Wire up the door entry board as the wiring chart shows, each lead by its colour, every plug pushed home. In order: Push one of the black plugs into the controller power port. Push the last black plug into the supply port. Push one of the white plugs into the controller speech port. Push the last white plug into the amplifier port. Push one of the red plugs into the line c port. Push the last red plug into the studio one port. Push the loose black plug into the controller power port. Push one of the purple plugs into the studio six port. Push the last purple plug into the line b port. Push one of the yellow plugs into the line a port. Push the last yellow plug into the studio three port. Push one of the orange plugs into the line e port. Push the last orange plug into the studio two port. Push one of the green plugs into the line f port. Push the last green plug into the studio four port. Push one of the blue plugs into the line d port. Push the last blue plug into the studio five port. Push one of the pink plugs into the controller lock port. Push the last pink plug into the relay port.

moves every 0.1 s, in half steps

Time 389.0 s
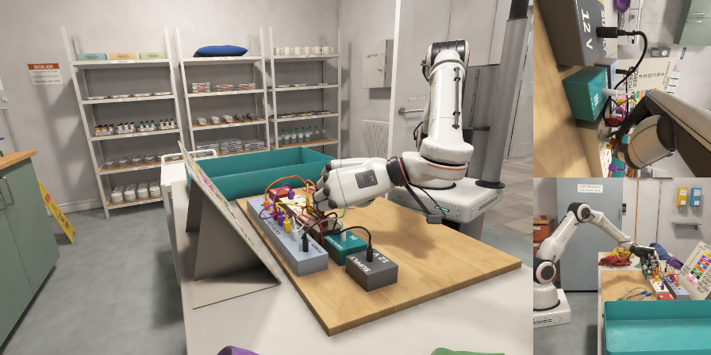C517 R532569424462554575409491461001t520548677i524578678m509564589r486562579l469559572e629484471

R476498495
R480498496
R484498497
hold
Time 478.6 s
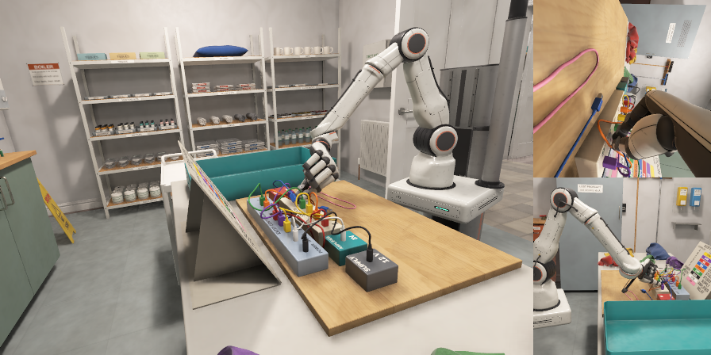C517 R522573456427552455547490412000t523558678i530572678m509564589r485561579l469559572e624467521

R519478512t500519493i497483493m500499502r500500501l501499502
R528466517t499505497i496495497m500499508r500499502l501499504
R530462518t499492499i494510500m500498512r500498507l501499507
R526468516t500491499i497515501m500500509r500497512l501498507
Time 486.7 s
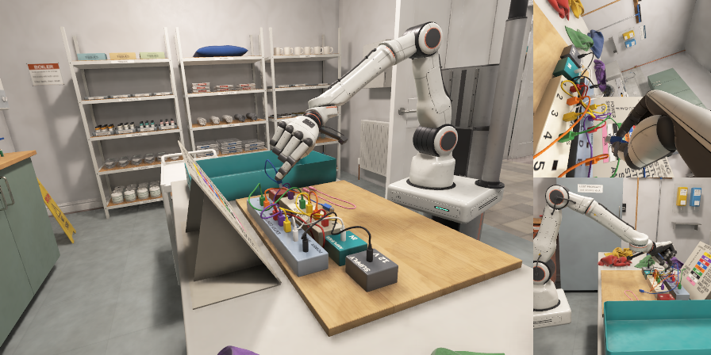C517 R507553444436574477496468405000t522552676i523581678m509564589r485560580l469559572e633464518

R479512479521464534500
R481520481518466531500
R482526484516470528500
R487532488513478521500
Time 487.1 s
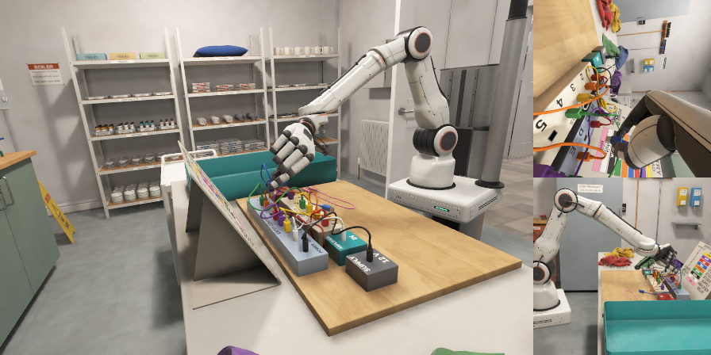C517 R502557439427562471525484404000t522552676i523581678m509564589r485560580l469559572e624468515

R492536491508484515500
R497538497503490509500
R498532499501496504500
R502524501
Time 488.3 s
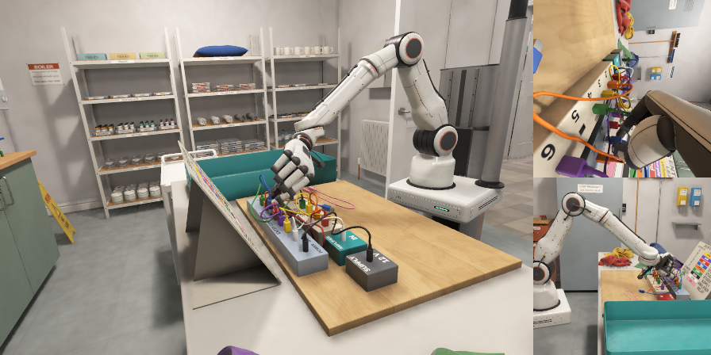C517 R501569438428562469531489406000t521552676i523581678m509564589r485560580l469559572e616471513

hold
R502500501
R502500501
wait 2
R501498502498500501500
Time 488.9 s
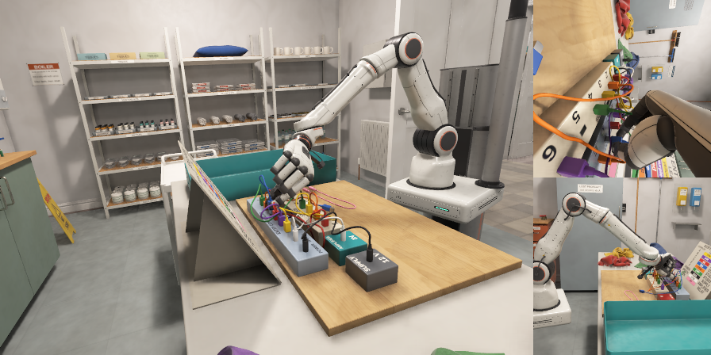C517 R501569438429563469531489406000t521552676i523581678m509564589r485560580l469559572e616472513

R501498502495500503500
R503500503495500503500
R503500503495500503500
hold
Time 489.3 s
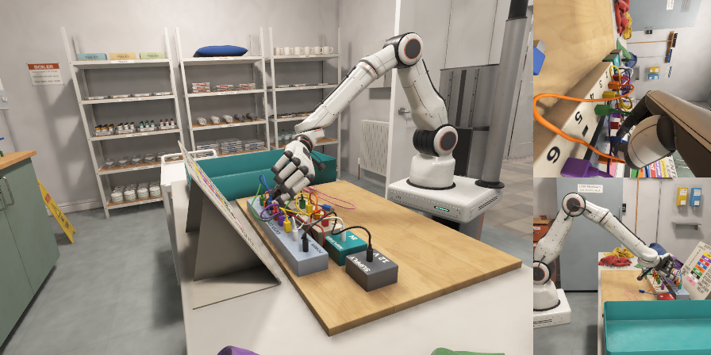C517 R501569438428561468531487406000t521552676i523581678m509564589r485560580l469559572e615472513

R502500501
R502504501
R502506501
R502506501
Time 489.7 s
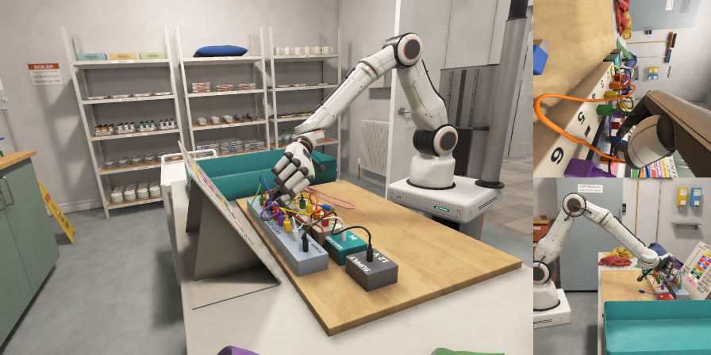C517 R501570438428561467531486406000t521552676i523581678m509564589r485560580l469559572e615472513

R502506501
R502506501
hold
hold
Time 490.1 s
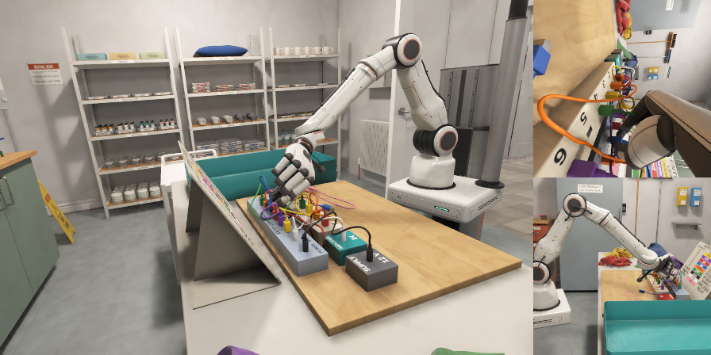C517 R501571438427560467531486406000t521552676i523581678m509564589r485560580l469559572e614472513

R499502502498500499500t504528490i505472489m500499501r500501500
R499504502494500498500t505536485i507465483
R499506502494500498500i507464483
R499510502494500498500t505536484i507463482m500501499
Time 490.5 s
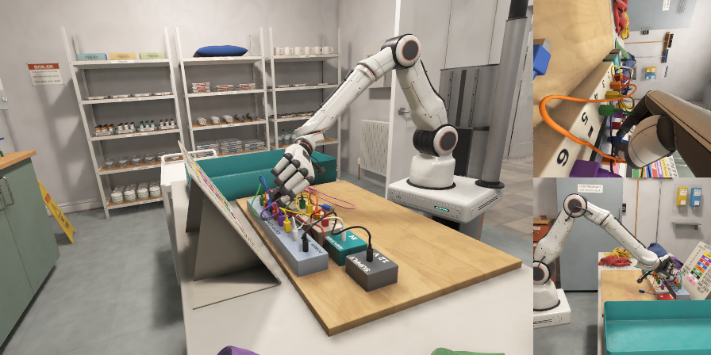C517 R501571438428560465531483406000t520553676i523581678m510563590r486561580l469559572e614473513

R499512502
R501514502
R501514502
R499516502
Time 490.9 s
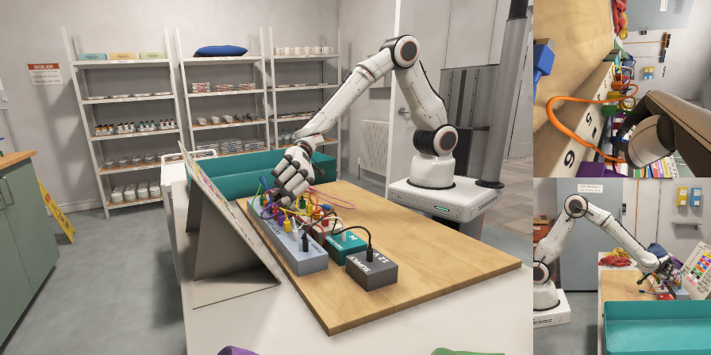C517 R501572438428560464531481407000t519554675i523581678m510564589r486561580l469559572e612473513

hold
hold
hold
R499514502500500500500
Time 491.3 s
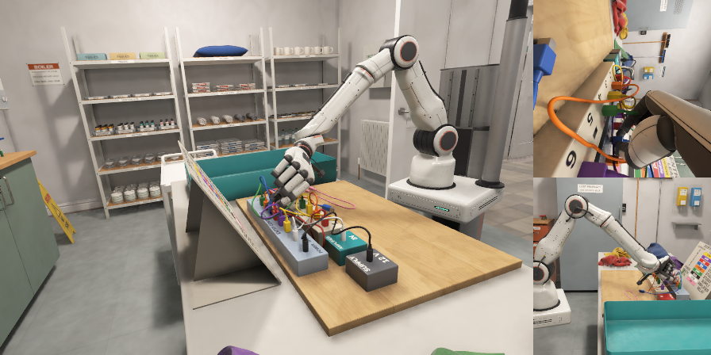C517 R501573438428559464531481407000t519554675i523582678m510564589r486561580l469559572e612473513

R499516504498500499500
R498520506497500497500
R498522506
R497522503
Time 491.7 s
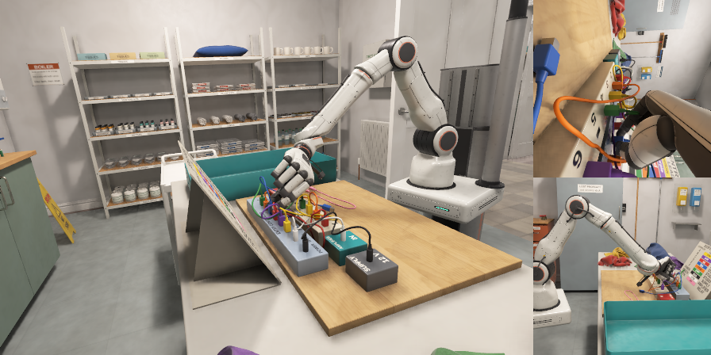C517 R501573438428559463531479407000t517555675i523582678m510564589r486561580l469559572e611474513

R498520501
hold
hold
R499510502
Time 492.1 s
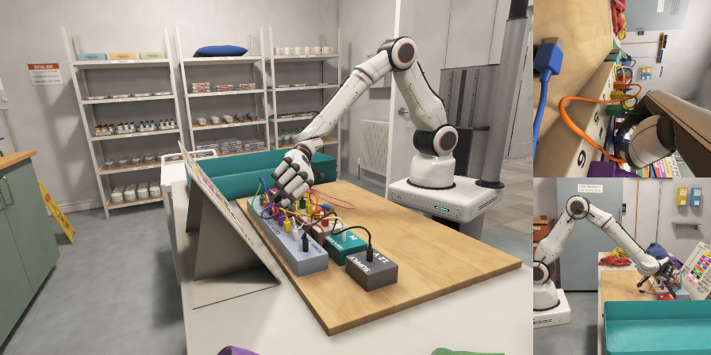C517 R501574438428559462531479407000t517555675i523582678m510564589r486561580l469559572e611474513

R499506502
R498502501
R498498501
R499498502500500500500
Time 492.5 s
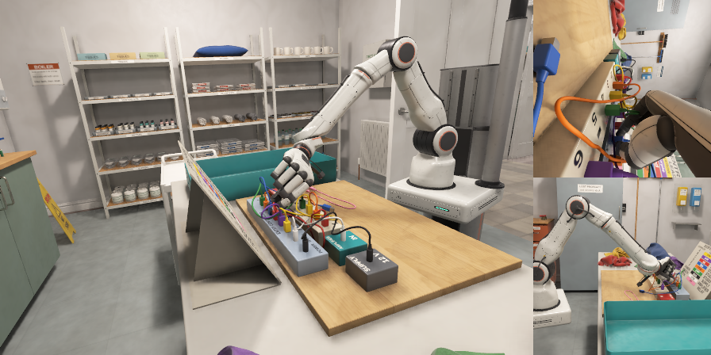C517 R501574438429560463531479407000t518554675i524582678m510564589r486561580l469559572e611474513

hold
hold
Rt507531487i506465484m500499501l500500501
Rt505516494i503480492m500497505r500498505l501499502
Rt503499500i500498498m499499509r501495508l501498506
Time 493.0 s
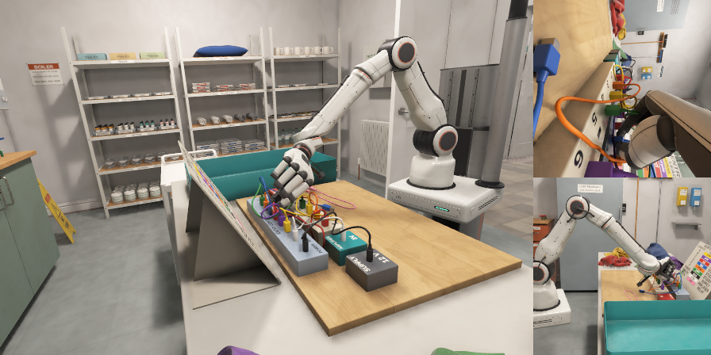C517 R501574438429560463531479407000t518554675i523582678m510563591r486560581l469559573e611474513

Rt503493502i499504500m499499509r500498507l501498507
Rt503492502i498504500r500499504
Rt504491502i499503500m500500503r500500503
R503496505t503491502m500500503r500500503l500500502
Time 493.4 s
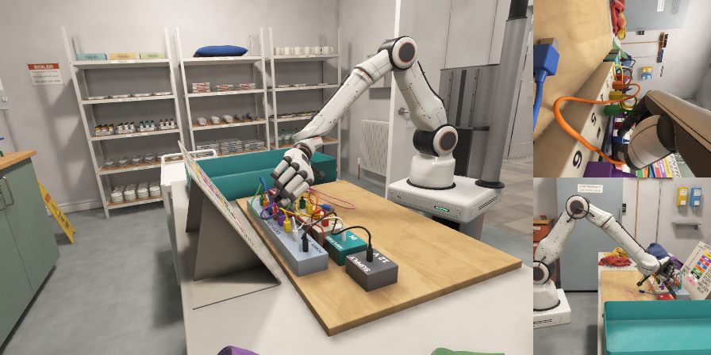C517 R501574438429560463531479407002t522550676i522586678m509562600r486557590l469557580e611474513

R510488509t502491502m500500503r500500503l500500502
R521478515t500492501m500500503r500500503l500500502
R530468518t498493501m500500503r500500503l500500502
R535464521m500500503l501499502
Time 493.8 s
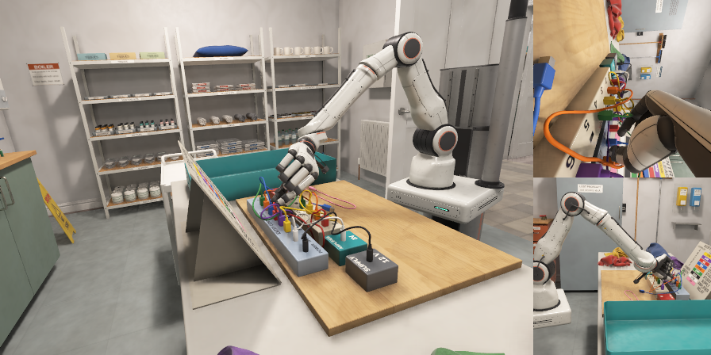C517 R506569441429559463530479407011t523542677i522588678m509562604r486557593l469557583e616471515

R538464520t498501500i500499500
R533472516t499504499
R522480511t499505499
R513488506i500499500
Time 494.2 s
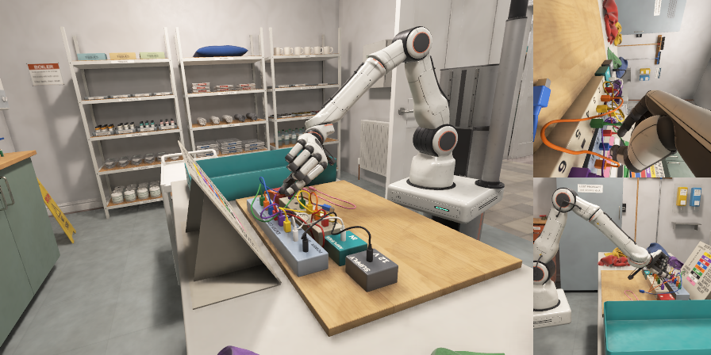C517 R512564444429559463531479407008t521545677i522587678m509562605r486557594l470556584e624467517

hold
hold
hold
hold
R506492508500502494500
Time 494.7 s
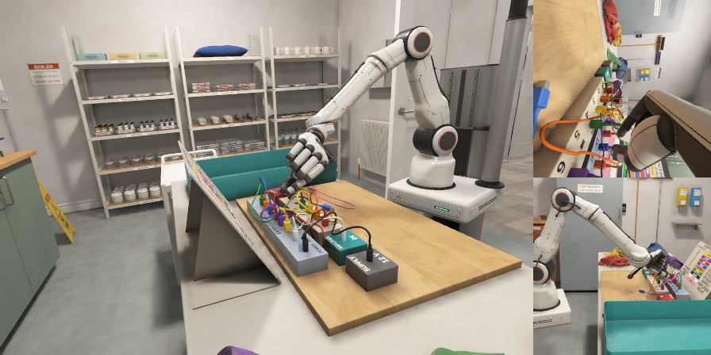C517 R513563445429560463530479407006t521547677i522586678m509562605r486557594l470556584e625467518

R512484514498506485500
R517478520498508479500
R523478522497510474500
R526478523497512468500
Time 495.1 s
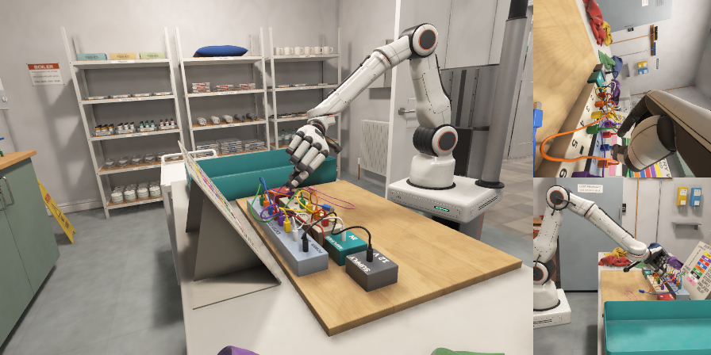C517 R517560449438571466520472406006t521547676i522586678m509562605r486557594l470556584e630465519

R530482526499516464500
R530486526499518462500
R532492525500520460500
R532496525500520458500
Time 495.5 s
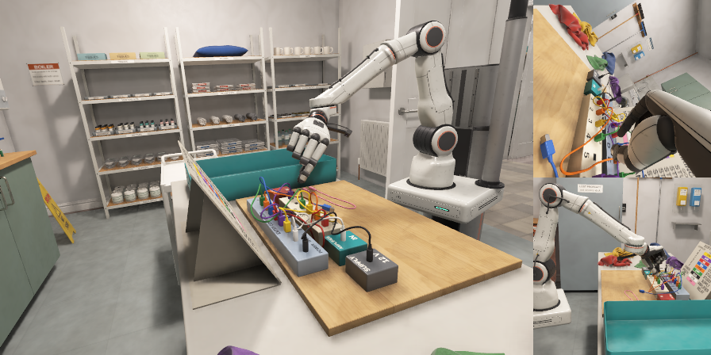C517 R525558455457586472497468405006t521547676i522586678m509562605r486557594l470556584e637463521

R532498525500520460500
R532502525502522461500
R533504523504524459500
R533508523504526461500
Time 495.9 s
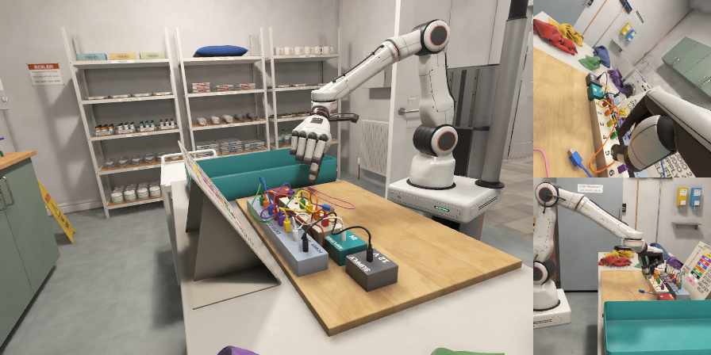C517 R533560460481596478472474408006t521547676i522586678m509562605r486557594l470556584e641462522

R530510524505526464500
R530514524505524464500
R527520521506524468500
R522528517506520475500
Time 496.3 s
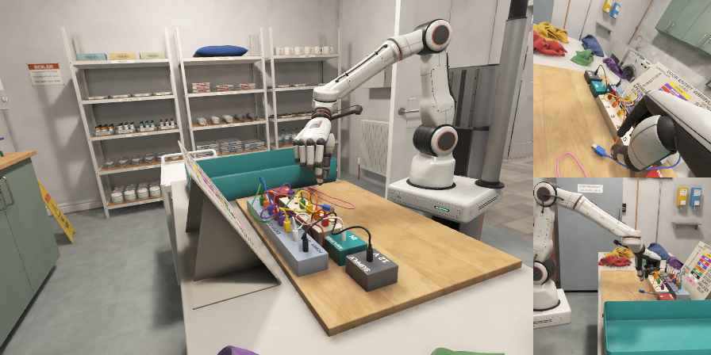C517 R540564465502598483449486415006t521547676i522586678m509562605r486557594l470556584e643462522

R517532512506516481500
R510536507504510487500
R508534502502504494500
R506528502501502498500
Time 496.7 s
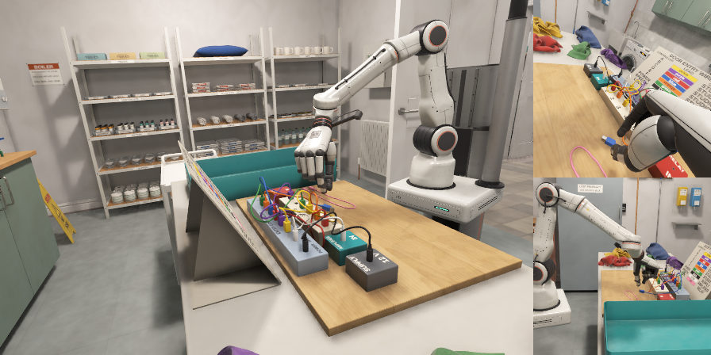C517 R543571467510598484443492418006t521547676i522586678m509562605r486557594l470556584e640462522

R504520501
hold
hold
hold
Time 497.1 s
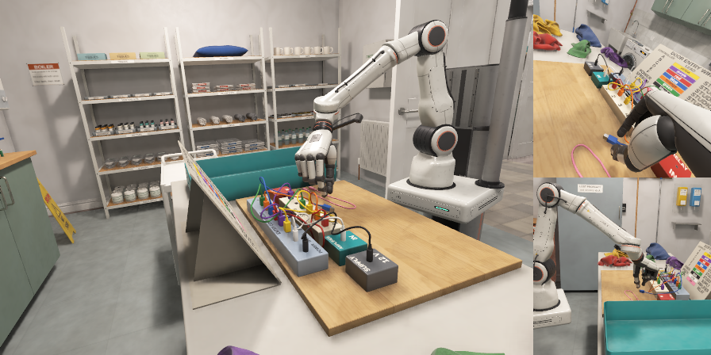C517 R543574467510598484443493418006t521547676i522586678m509562605r486557594l470556584e639463522

hold
R498508493500504500500
R494518486500508500500
R493526481500510500500
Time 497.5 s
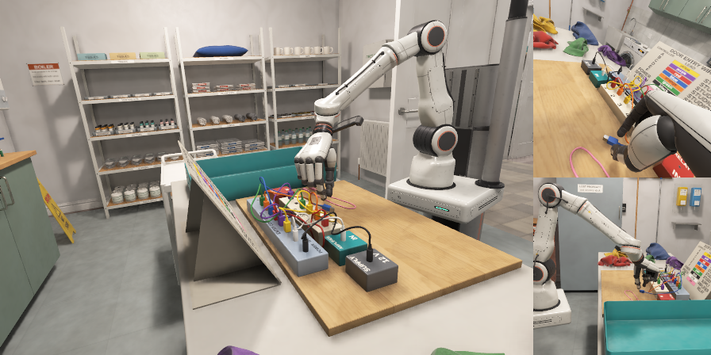C517 R542576465510598484440493420006t521547676i522586678m509562605r486557594l470556584e638463521

R493526483502510501500
R497526491501508502500
R499524496499504502500
R500518500
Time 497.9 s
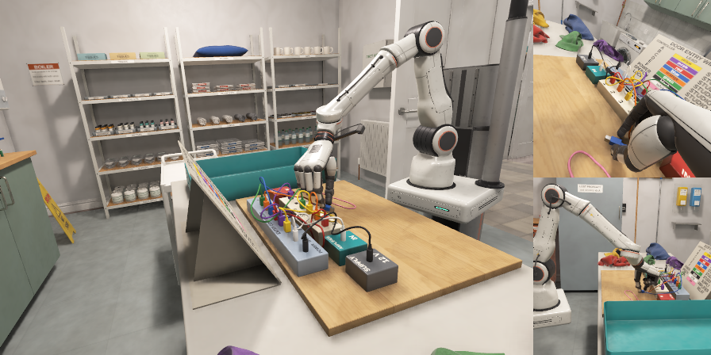C517 R541582462509598484436493423006t521547676i522586678m509562605r486557594l470556584e635463520

R500512500
hold
R502500501
hold
Rt500504500i500495500
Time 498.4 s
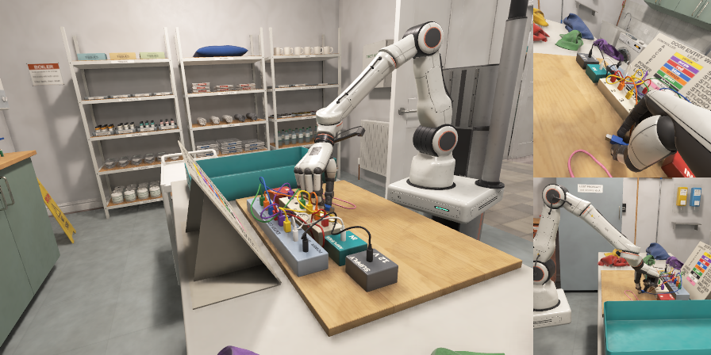C517 R541583462509598484436493423006t521547676i522586678m509562605r486557594l470556584e634464520

hold
Rt500504500i501495500
Rt500502499i500497499
Rt501508497i501492497m500500497r500500497l500500498
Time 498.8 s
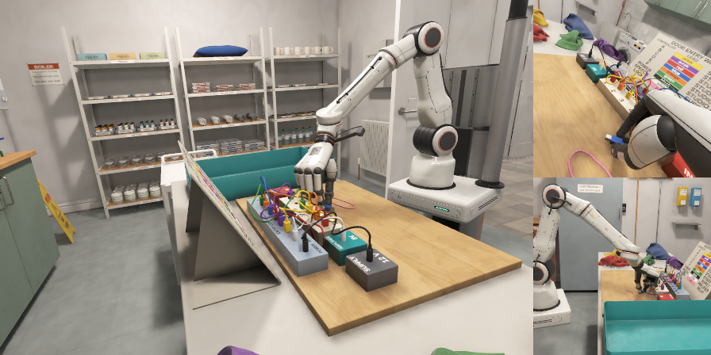C517 R541583462509598484436493423002t521549677i522582679m509562605r486557594l470556584e635464520

Rt501513496i502487495m500499495r500500496l501500496
Rt501515495i502486495r500500496
Ri502487496m500500495r500500496l501501496
Rt502514496m500500495r500500496l501501497
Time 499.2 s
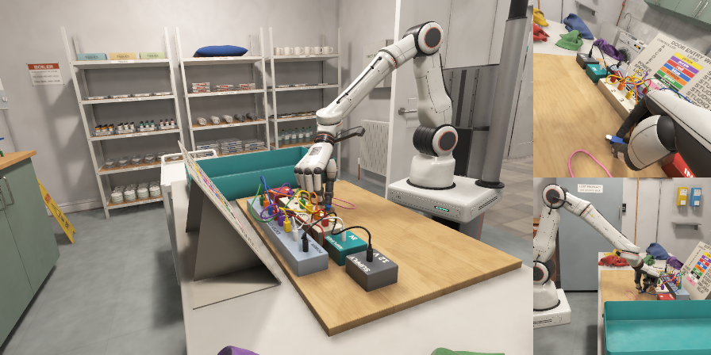C517 R541583462509598484436493423000t521550676i523581678m509561601r486557590l470556580e634464520

Rm500500496r500500496l500501497
Rm500500496r500501496l500501497
R502498501500502500500m500500496r499501496l500501497
R503494503500508500500m500500496r499501496l500501497
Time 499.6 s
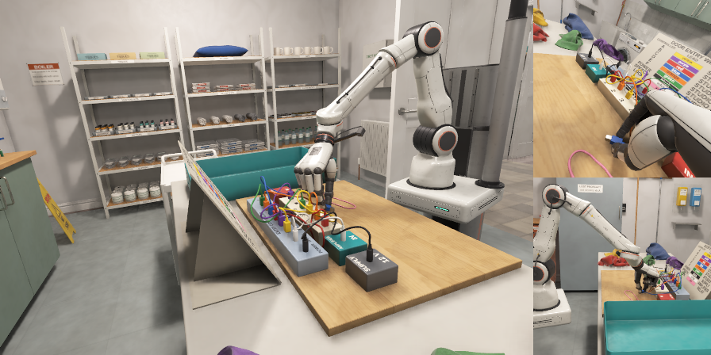C517 R541583462509598484435493424000t521550676i523581678m509562594r486558584l470558575e635464520

R507494504500518500500m500500496r499501497l500501497
R511494505500528500500
R513496506500536500500m500501497r500502498
R515498507502540501500
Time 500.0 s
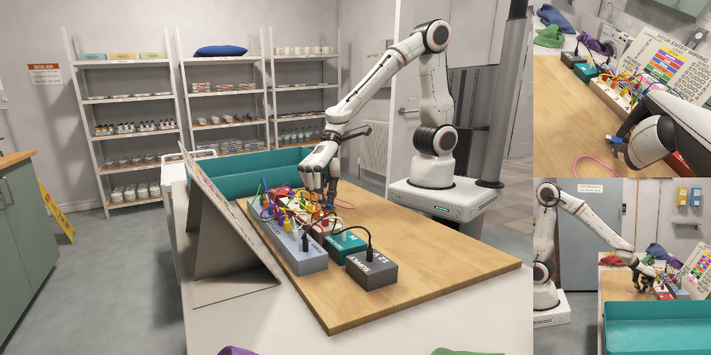C517 R542583463506598482424493435000t521550676i523581678m509562591r486558581l469559573e642462521

R514500509502538501500m500502499r500502499
R513500506501530502500
R507502504501520502500
R503504503500510500500
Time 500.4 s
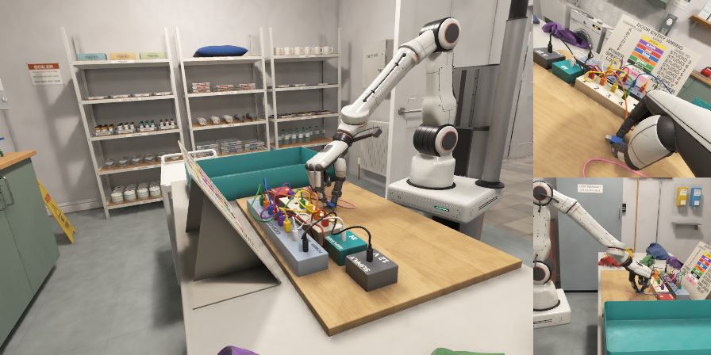C517 R545583465500598481409493459001t521550676i523581678m510564589r486560580l469559572e650461522

R502504501500504500500t501507498i501493498
Rt500499500i500499500
Ri500501500
Rt500499500i500501500
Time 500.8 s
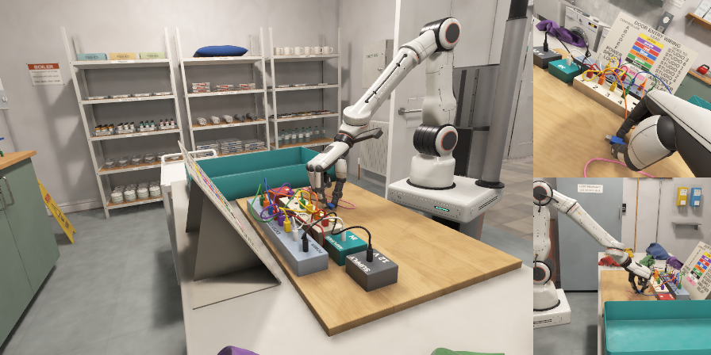C517 R545583465500598481408493461003t521548676i522582678m510564589r486560580l469559572e650461522

Rt500498500i500502500
hold
hold
hold
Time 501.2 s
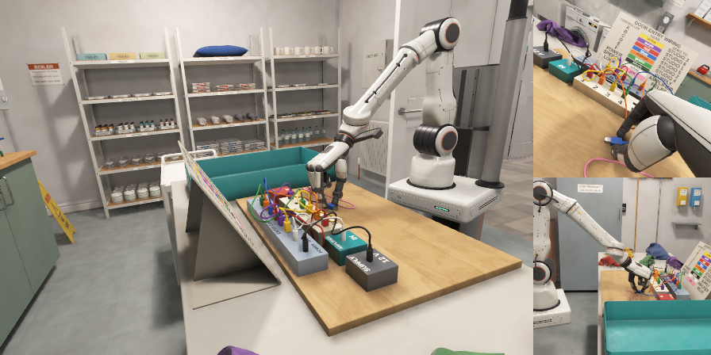C517 R545583465500598481408493460005t521547676i523584678m510564589r486560580l469559572e650461522

R501500502499500498500
R501500504494500494500t501499500
R500502506484500491500r501500500l499500500
R498502506476500489500
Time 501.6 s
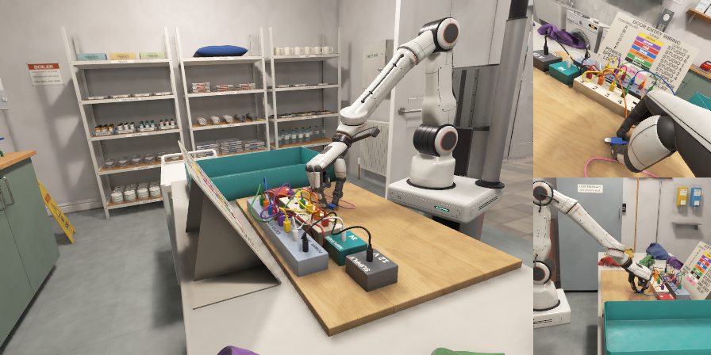C517 R545584465503598478408494461006t521547676i523584678m510564589r486560580l469559572e648461522

R496502507469500484500
R495504509462500480500i500500499
R495502509464500483500r499500500l501500500
R496500507471502487500
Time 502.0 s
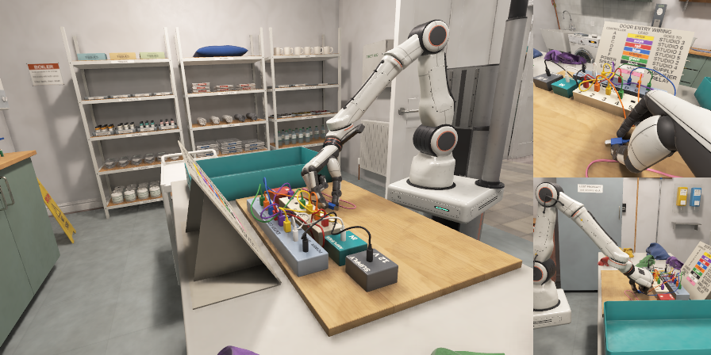C517 R545584465516587453408496462006t521546676i523584678m510564589r487560580l468559572e639462522

R496500505481502492500
Rm499498516r500497514l502496512
Rt500504499i500497499m499498514r500497512l502497511
Rt501508498i501493498m500499505r499500504l501499504
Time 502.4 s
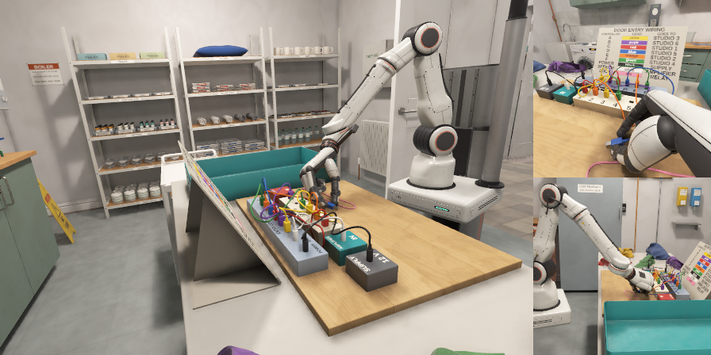C517 R544584466518582446407496463005t521547676i523584677m509562602r486557591l470555582e635463523

Rt501510497i501491497m500500495r500500496l501501496
Rr500500496
Ri501493498m500500496r500501496l501501497
R502498501500498500500t500505499i500495499r500501497
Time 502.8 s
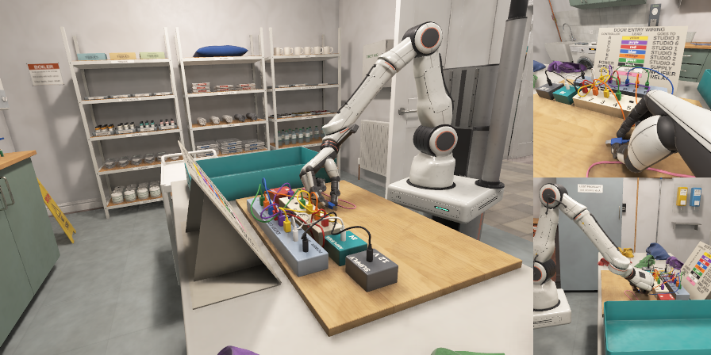C517 R545584466518582446407496463001t522549675i523582677m509562597r486558586l470557578e635463523

R502498499503492503500t500502500i500498500m500500501r500500501l500500501
R501500498508486507500t500501500i500499500l500499502
R501500498514480509500t500501500
R501500498515476511500i500499499
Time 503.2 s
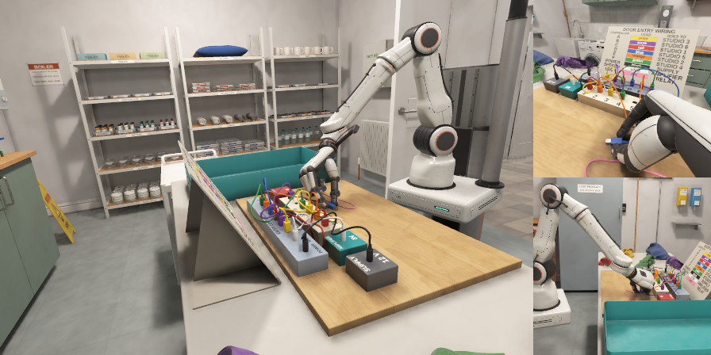C517 R545584466520586453412495453003t522548676i523582677m509562597r486558587l470556579e635463523

R502500499514478510500
R502500501510486507500
R502500501505492504500t498501499
hold
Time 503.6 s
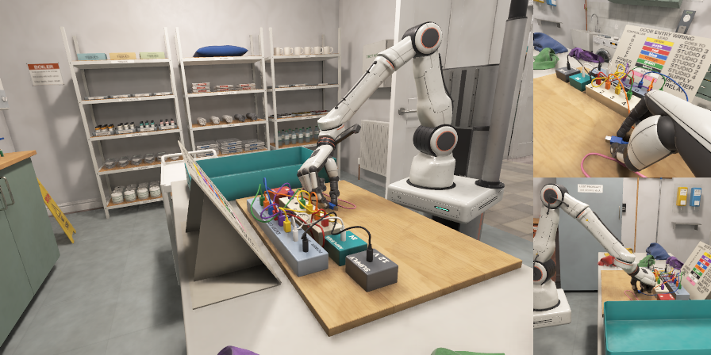C517 R545584466520591462418494443002t524549676i523583677m509562598r486558587l470556579e635464522

Rt497501499
R499500502t498499500i500501500m500500507r500499506l500499506
Rt499506499i501495499m500500505r499500504l500500503
Rt500513497i502488496m500500498r499501498l500501498
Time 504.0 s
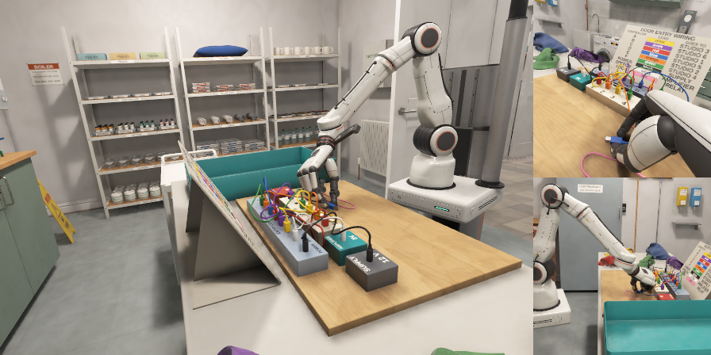C517 R545584466520591463418494443002t523549675i523583677m509562603r486557592l470556583e634464522

Rt500515495i502486495r500500496l501501496
Rt500516495i502487495m500500495r500501496l501501497
Ri502487496m500500496r500501496l501501497
R500498500m500500496r500501496l501501497
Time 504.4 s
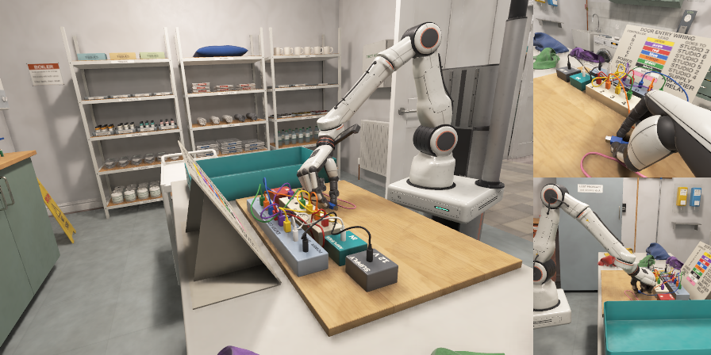C517 R545584466520591463418495443000t524550675i523581676m509562597r486558587l470557579e634464522

R500490500m500500496r500501496l500501497
R502480501i502486495m500500496r500501496l500501497
R502472501m500500496l500501497
R500468500m500501497r499501497
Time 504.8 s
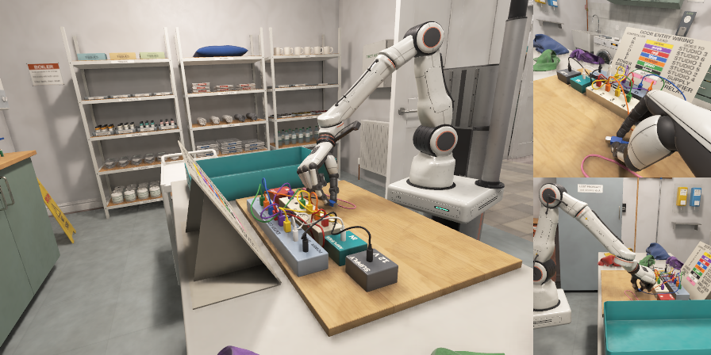C517 R545581466520591463418494443000t523551675i523582677m510562592r486559582l469559574e637463522

R500472500
R502480501m500501499r499502499l500500499
R502490501
R502496501
